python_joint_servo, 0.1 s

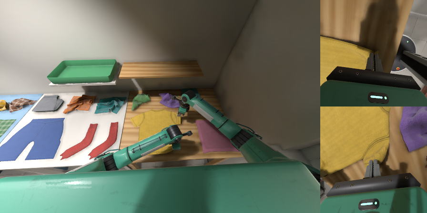R joints 36 28 -47 84 51 -87 -33, 600 -180 78, 0 17 -99, 94 -33 -6, 2. L joints 24 3 -68 95 26 -91 -19, 371 -128 43, 1 -16 -99, -100 0 -1, 3. Torso joints 806. Base. Head -3 52. Camera 131 -6 791, 62 -3 -79, -5 -100 0
right.servo_j([0.628, 0.488, -0.827, 1.471, 0.893, -1.515, -0.581])
right.gripper.move(0.002)
left.servo_j([0.412, 0.050, -1.191, 1.650, 0.448, -1.588, -0.329])
left.gripper.move(0.003)
torso.move(0.806)
base.move(0.000, 0.000, 0.000)
head.move(-0.051, 0.900)

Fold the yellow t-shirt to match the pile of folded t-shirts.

right.servo_j([0.670, 0.462, -0.870, 1.487, 0.874, -1.568, -0.607])
right.gripper.move(0.003)
left.servo_j([0.395, 0.091, -1.167, 1.703, 0.472, -1.551, -0.346])
left.gripper.move(0.000)
